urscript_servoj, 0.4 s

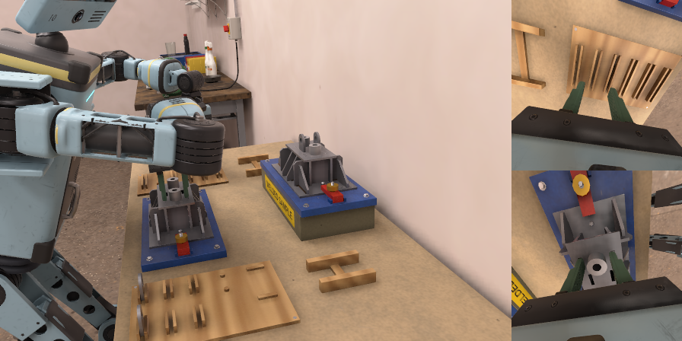R joints 101 21 -91 126 -101 92 14, 318 -41 109, -1 0 -100, -100 0 1, 45. L joints 126 72 -113 114 90 -79 -49, 427 381 129, -1 -1 -100, -100 -1 1, 43. Torso joints 447. Base. Camera 303 -1133 536, 20 92 -33, 97 -23 -7
servoj([1.7628, 0.3730, -1.5947, 2.1908, -1.7601, 1.5989, 0.2478]) # right
rq_move(150) # right
servoj([2.1940, 1.2488, -1.9768, 1.9842, 1.5794, -1.3793, -0.8473]) # left
rq_move(155) # left
set_torso([0.447])
set_base([0.000, 0.000, 0.0000])

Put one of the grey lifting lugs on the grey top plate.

servoj([1.7828, 0.3792, -1.5697, 2.2036, -1.7259, 1.6160, 0.2519]) # right
